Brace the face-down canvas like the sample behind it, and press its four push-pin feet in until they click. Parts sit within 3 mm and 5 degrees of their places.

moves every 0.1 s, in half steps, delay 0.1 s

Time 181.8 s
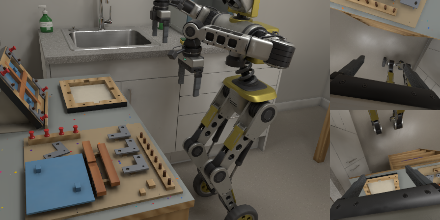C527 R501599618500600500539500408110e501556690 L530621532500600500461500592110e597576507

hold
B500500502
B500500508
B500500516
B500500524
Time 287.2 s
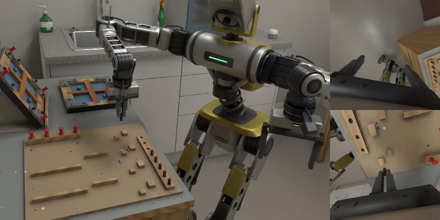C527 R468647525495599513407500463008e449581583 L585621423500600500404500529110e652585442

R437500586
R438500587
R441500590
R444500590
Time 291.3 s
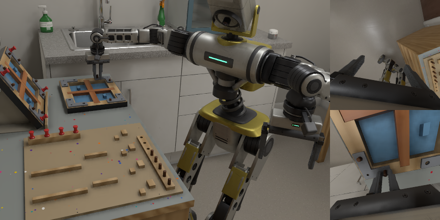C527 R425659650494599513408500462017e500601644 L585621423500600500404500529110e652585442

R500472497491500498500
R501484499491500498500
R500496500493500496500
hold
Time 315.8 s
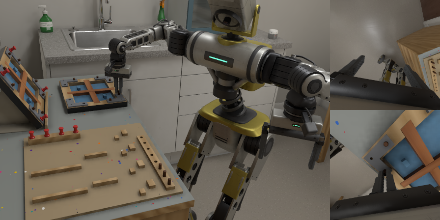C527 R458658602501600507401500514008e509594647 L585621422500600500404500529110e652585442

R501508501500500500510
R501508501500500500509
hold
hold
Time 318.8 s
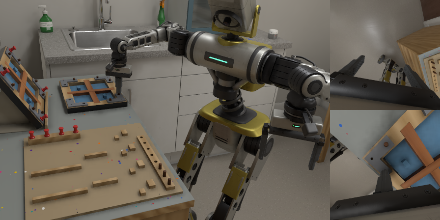C527 R458659602500600500401500514000e514597647 L585621422500600500404500529110e652585442

R506456437500480494507e446494491
R511472412500474492500e421500482
R512492399500470489516
R514498396500468489500
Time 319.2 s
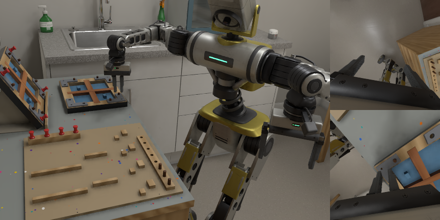C527 R459652587505600500400505498024e503596645 L585621423500600500404500529110e652585442

R517500396500468489500
R519500397500468492500
R520500399501468493500
R523500399503468494500
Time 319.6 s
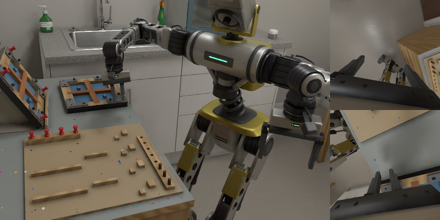C527 R463652564512599503404512474024e478592634 L585621423500600500404500529110e652585442

R526500399501468496503
R527500400501466496500
R530500400501466499500
R532500401500468500500e447480380
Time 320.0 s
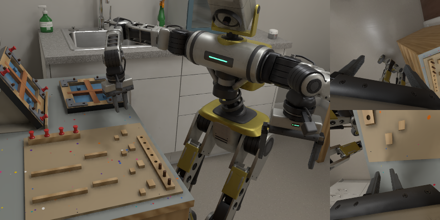C527 R469652542514599509414516451027e458588611 L585621423500600500404500529110e652585442

R536500402500468500500e460480376
R537500404499466501500e474484372
R540500404499466501500
R543500404496468502500
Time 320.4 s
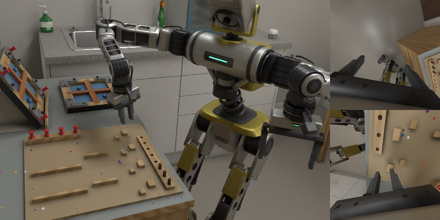C527 R477652520511599512429516431027e448584584 L585621422500600500404500529110e652585442

R546500406494468503500
R549500406494468503500
R550500407493466502500
R552500409492466503500
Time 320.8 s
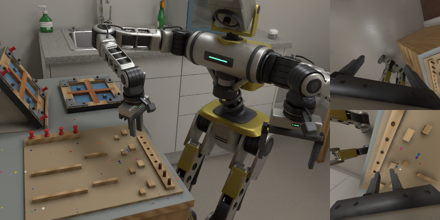C527 R487652499506599512448513415027e449584558 L585621423500600500404500529110e652585442

R556500410490468505500e537496407
R559500410489468503500e543496412
R559500413487470502500
R554502422489472500500
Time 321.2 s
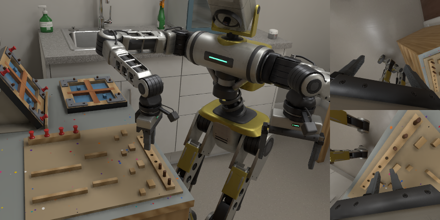C527 R500652479501600505471505404027e458584536 L585621423500600500404500529110e652585442

R544504435490476502500
R527504462494486500500
hold
hold
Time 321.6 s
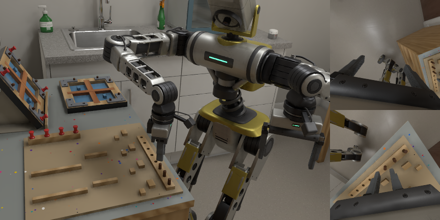C527 R508653467500600500485500401027e466585525 L585621422500600500404500529110e652585442

hold
R499520499
R499538499
R499540501
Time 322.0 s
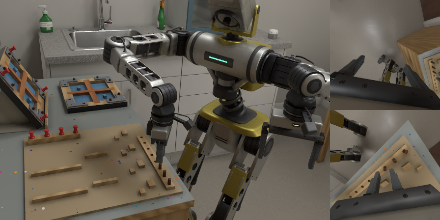C527 R507656467500600500485500401027e466586525 L585621423500600500404500529110e652585442

R499532501
R500518500
hold
hold
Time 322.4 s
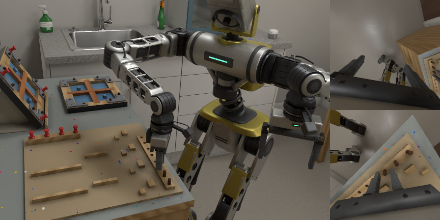C527 R507661467500600500485500401027e466590524 L585621423500600500404500529110e652585442

R500500500500500500473
hold
hold
hold
hold
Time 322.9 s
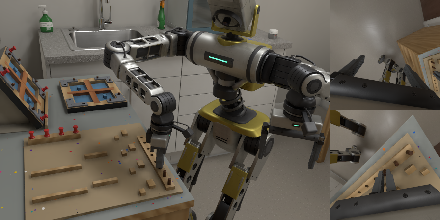C527 R507661467500600500485500401008e466590524 L585621423500600500404500529110e652585442

hold
R500484500
R499466501500502500500
R489442515500506500500
R477428528500512500500
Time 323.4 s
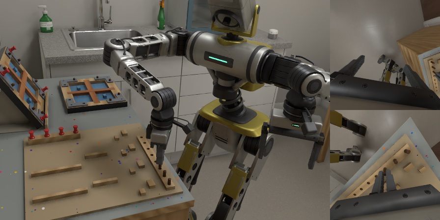C527 R507656468500600500484500401008e466588525 L585621422500600500404500529110e652585442

R458448554501522501500
R443480573501530501500
R435498582500534500500e451486591
R435500582500536500500
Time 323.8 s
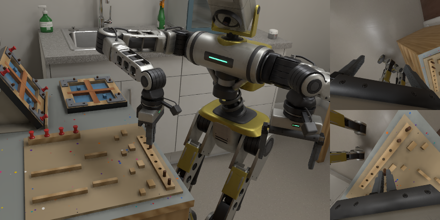C527 R497647481500600500466500406008e458582537 L585621423500600500404500529110e652585442

R435500582501534499500
R435500582501534499500
R435500582501534501500
R435500582501534501500
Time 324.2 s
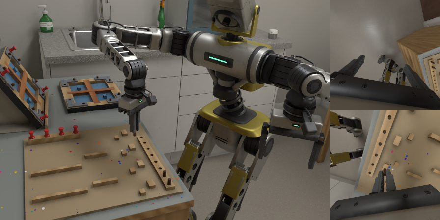C527 R483647499501600499442500418008e449581559 L585621423500600500404500529110e652585442

R435500582501534501500
R435500582500534500500
R435500582500534500500e514506608
R435500582503534500500e521508598
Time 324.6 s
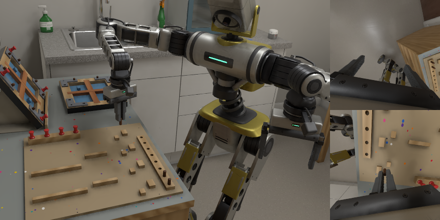C527 R468647517500600499423500436008e448583584 L585621423500600500404500529110e652585442

R437500580503534500500e528510594
R437502580500534500500e533516588
R434500580500534500500
R434500583501534501500
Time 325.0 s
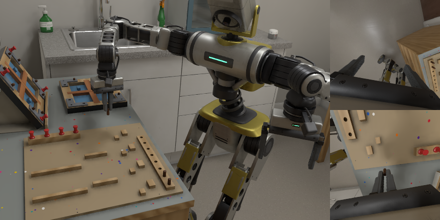C527 R454647535500600499409500459008e455585605 L585621422500600500404500529110e652585442

R435500582501534501500
R435500582501534501500
R435500582500534500500
R437500580500534500500
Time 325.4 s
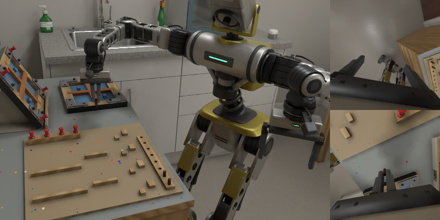C527 R440647554500600500401500484008e464589620 L585621423500600500404500529110e652585442

R438502579501534501500e531512529
R439504575501532501500e523514522
R453518557500524500500
R470530538500516500500
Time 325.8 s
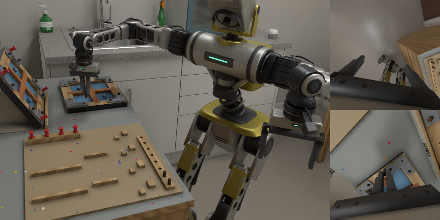C527 R426648571500600500400500509008e470591627 L585621423500600500404500529110e652585442

R485522519501508501500
hold
hold
hold
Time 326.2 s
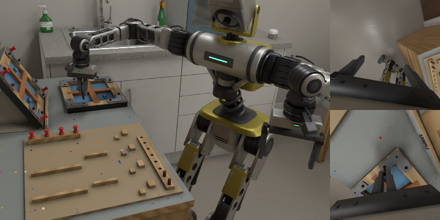C527 R423651574500600500401500514008e471592628 L585621422500600500404500529110e652585442

hold
hold
R500516497
R500530497
R500530500
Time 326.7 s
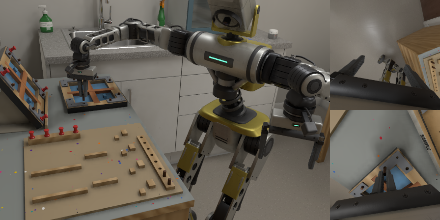C527 R424654574500600500401500514008e471591628 L585621423500600500404500529110e652585442

R500522500
R501518501
R500516500
R501514501
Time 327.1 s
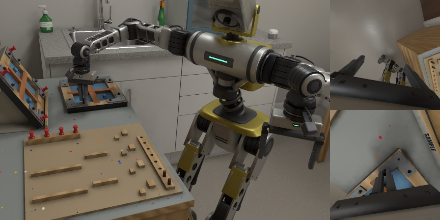C527 R424658574500600500401500514008e471591627 L585621423500600500404500529110e652585442

hold
hold
hold
R501508501499500499510
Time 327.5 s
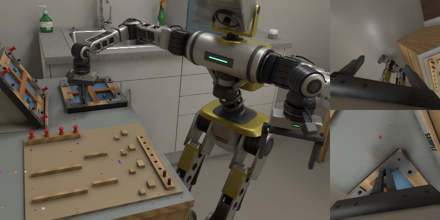C527 R424659574500600500401500514008e471591627 L585621423500600500404500529110e652585442

R500508500499500499509
hold
hold
R501496501
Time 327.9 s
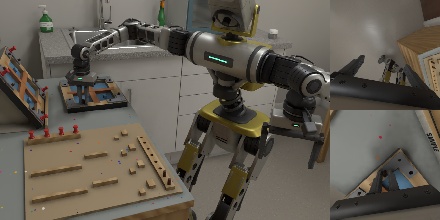C527 R424660574500600500401500514017e470591627 L585621423500600500404500529110e652585442

R500482500
R499468499
R499476499
R499492499
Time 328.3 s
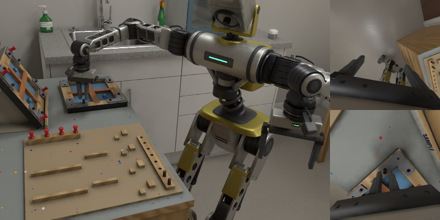C527 R423655574500600499401500514017e471591628 L585621422500600500404500529110e652585442

R499498499
hold
hold
R500500500501500501483
hold
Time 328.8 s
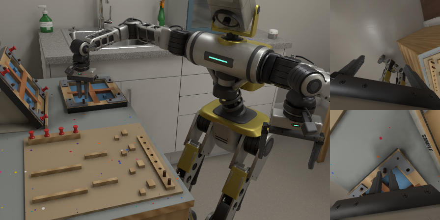C527 R423655574500600499401500514017e471591628 L585621423500600500404500529110e652585442

hold
hold
R500502500
R500508500
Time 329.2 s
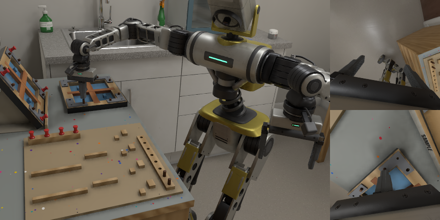C527 R423655574500600500401499514000e471591628 L585621423500600500404500529110e652585442

R500514500
R501516501
R503520503
R505538507
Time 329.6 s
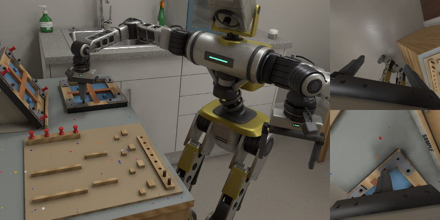C527 R423656574499600500401499514000e471591627 L585621422500600500404500529110e652585442

R506550511
R506546511
hold
hold
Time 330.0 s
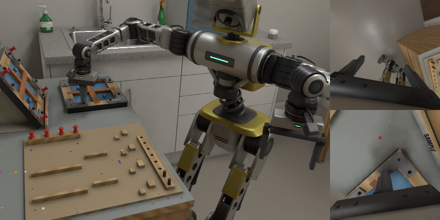C527 R423659574497600499401498514000e471591628 L586621422500600500404500529110e652585442

hold
R503516506
R503494497503500494510
R519472474501492496506
R538456448499484499509
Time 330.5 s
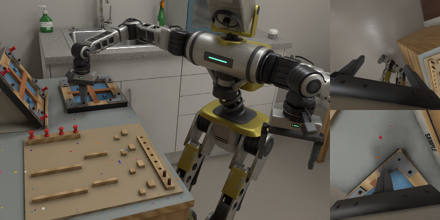C527 R424657573500600500401500513009e471591628 L585621423500600500404500529110e652585442

R553468431500478500500
R559490421500474500503
R563500417499474499500
R565500415499474499504
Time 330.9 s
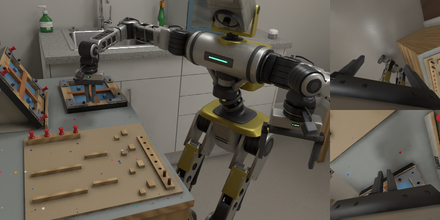C527 R436652557500600499400500495011e467590624 L585621423500600500404500529110e652585442

R562500416497474500500
R562500416497472500504e461486442 Le500502500
R563500417499472499500e459484432
R563500417499474499500e462480424
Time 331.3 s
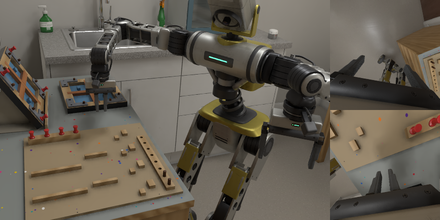C527 R450652539500600498403500475019e459588613 L585621423500600500404500529110e652585442

R563502417499474499500
R563500417499472499505
R565500415497472497500
R563500417497474497500
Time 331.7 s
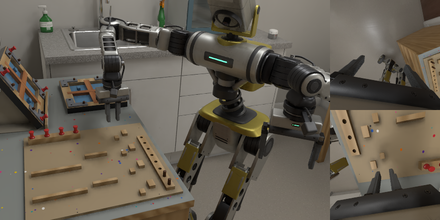C527 R464652520502600498411500455024e450584593 L585621423500600500404500529110e652586442

R563500417499474499500
R563500417497474500500
R563500417497474500500e506490396
R563500417499472499503
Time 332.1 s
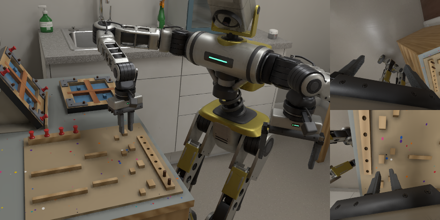C527 R478652501503600497421500438024e448583571 L585621422500600500404500529110e652586442

R563500414499472499500
R565500415499474499500
R563500417497474497500
R563498417497474497500
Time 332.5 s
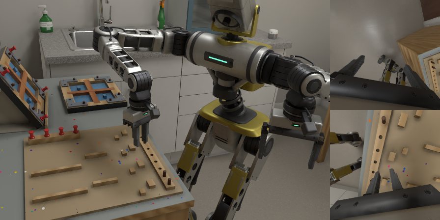C527 R492652483504600497436501423027e453583547 L585621423500600500404500529110e652586442

R563500417499472499500
R562500418499474499500
R555504429497476500500
R544506440497480500500
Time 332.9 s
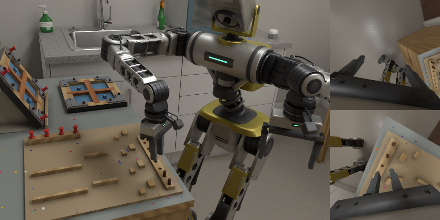C527 R506652464506600498453501412027e463585528 L585621422500600500404500529110e652586442

R525504464499488499500
hold
R500500500
hold
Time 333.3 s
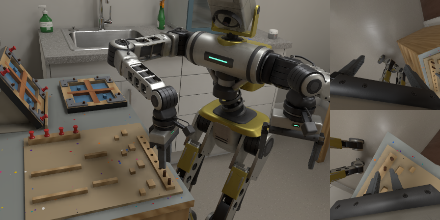C527 R511653458507600498460500408027e470587520 L585621423500600500404500529110e652586442

R500504500
R499520501
R499536501
R497538500
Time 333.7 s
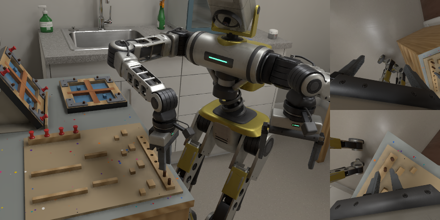C527 R511656458507600497460500408027e470588520 L585621423500600500404500529110e652586442

R500530500
R500516500
hold
hold
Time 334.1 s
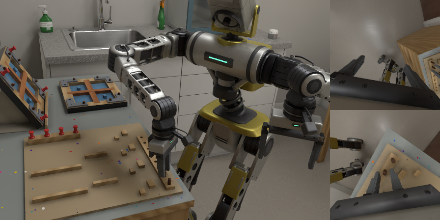C527 R511661458507600497460500409027e470591520 L585621423500600500404500529110e652586442

R501500501500500500473
hold
R500500500
hold
hold
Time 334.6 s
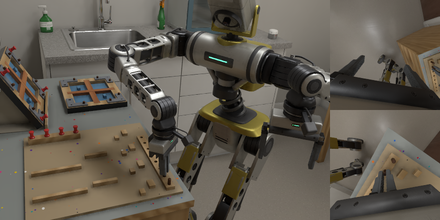C527 R511661458507600497460500409008e470591520 L585621423500600500404500529110e652586442

hold
R500486500e499484501
R499468501
R489442512500506500500
R477428528500512500500
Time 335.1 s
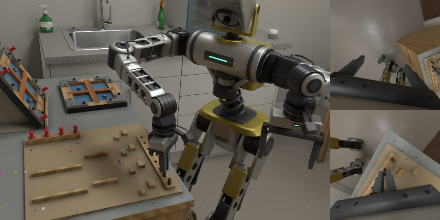C527 R511658458506600497460500408008e470588520 L585621423500600500404500529110e652585442

R455446551500518500500
R439478572500524500500
R431496581500530500500
R431502581503530500500
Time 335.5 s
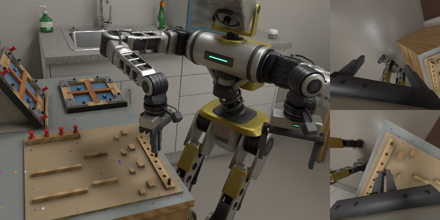C527 R502647469506600496448499415008e461582532 L585621423500600500404500529110e652585442

R431502581503530500500
R431500581501528501500
R431500581500528500500
R431500581500530500500e481494603
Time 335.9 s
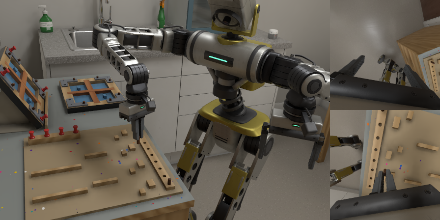C527 R487647487505600495430500429008e451581553 L585621422500600500404500529110e652585442

R431500581501530501500
R432500579503528500500
R431500581501528499500
R431500581500530500500
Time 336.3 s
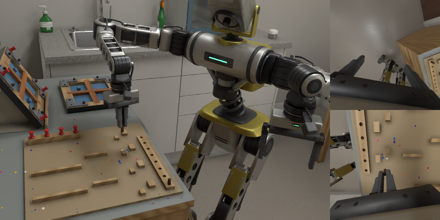C527 R471647505504600494415500447008e448582576 L585621422500600500404500529110e652586442

R431500581501530501500
R431502581501528501500
R431502581500528500500
R431500581500530500500
